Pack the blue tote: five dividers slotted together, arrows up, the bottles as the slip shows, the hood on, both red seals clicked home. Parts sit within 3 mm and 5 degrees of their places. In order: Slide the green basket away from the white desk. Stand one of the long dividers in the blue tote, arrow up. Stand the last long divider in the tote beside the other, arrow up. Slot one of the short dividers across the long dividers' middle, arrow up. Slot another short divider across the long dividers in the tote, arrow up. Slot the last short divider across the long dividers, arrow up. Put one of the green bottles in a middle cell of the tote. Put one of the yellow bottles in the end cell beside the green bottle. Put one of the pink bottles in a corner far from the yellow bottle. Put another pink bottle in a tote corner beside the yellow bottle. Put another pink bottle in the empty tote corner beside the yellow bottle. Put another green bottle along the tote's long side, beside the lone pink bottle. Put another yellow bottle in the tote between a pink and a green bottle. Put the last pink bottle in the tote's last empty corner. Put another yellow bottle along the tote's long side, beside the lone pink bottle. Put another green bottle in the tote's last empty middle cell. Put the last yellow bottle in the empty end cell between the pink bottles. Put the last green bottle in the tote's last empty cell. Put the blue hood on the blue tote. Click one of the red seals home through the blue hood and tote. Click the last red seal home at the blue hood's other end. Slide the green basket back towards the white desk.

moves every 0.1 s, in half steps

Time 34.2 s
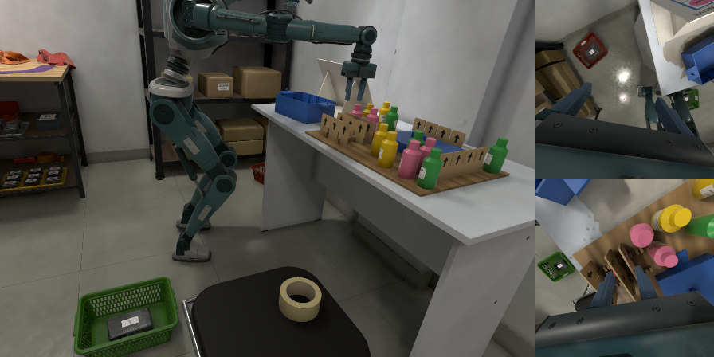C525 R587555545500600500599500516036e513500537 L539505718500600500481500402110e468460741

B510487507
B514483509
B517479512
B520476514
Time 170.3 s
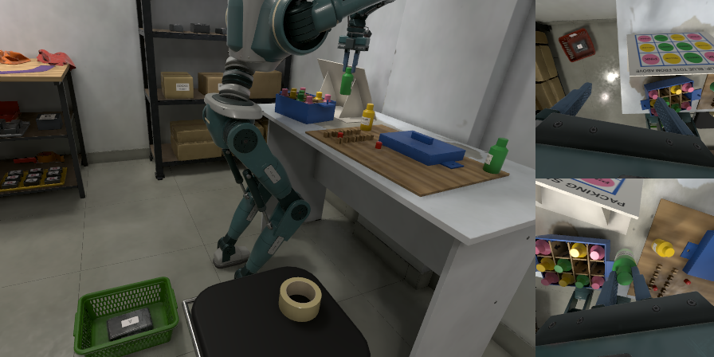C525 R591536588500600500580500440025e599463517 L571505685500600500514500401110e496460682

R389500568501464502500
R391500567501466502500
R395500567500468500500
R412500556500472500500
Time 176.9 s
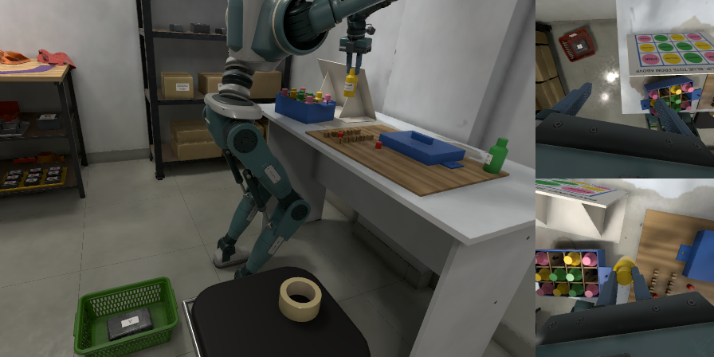C525 R591536582514598516577499436025e599462503 L571505685500600500514500401110e496460682

R399500570501464502500
R403500565501466502500
R422500554501472502500
R441500539501478502500
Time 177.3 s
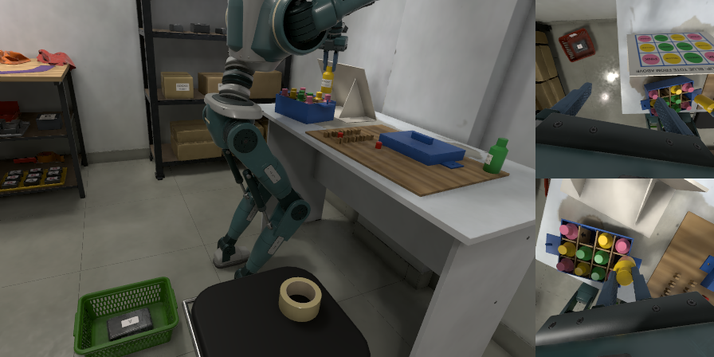C525 R571536595509598518590500456025e597460521 L571505685500600500514500401110e496460682

R469498523502488499500
hold
hold
hold
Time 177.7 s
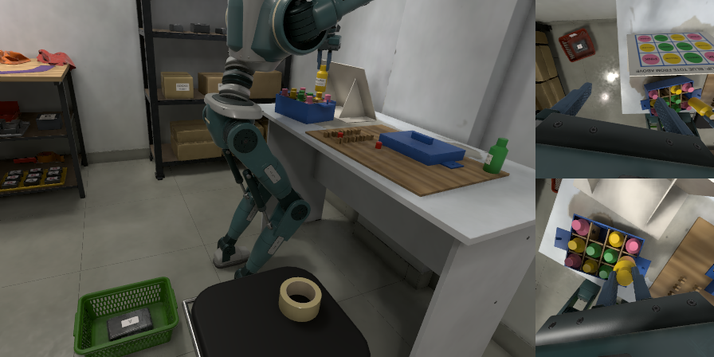C525 R567536598509598519592500461025e596460525 L571505685500600500514500401110e496460682

R500500500
R500504500
R497526499
R496548497498500501500
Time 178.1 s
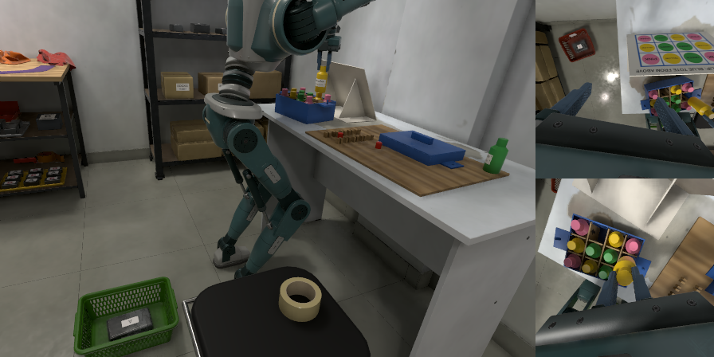C525 R567537598509598519592500461025e597461525 L571505685500600500514500401110e496460682

R497556499e505518518
R500548500
R498536501
R497528499
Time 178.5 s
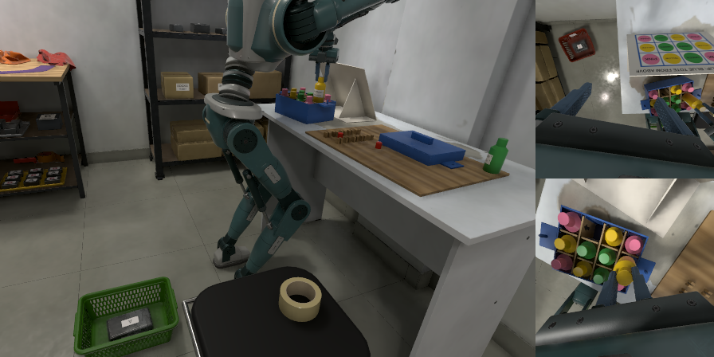C525 R567549598508598519592500461025e598465529 L571505685500600500514500401110e496460682

R500524500
R502522499
R500522500
R500526500
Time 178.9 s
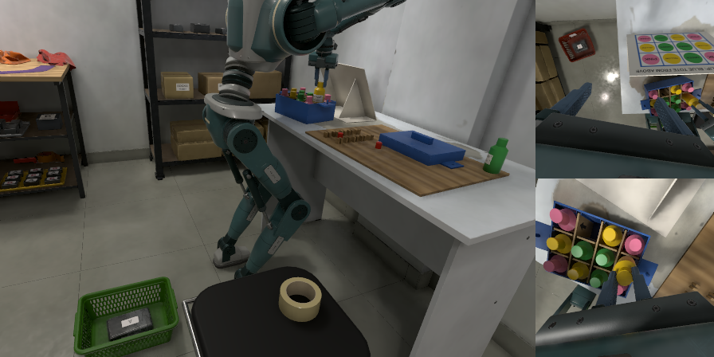C525 R567554598508598519592499461025e598468531 L571505685500600500514500401110e496460682

R500538500
R500550500
R500556500
R497552499500500500515
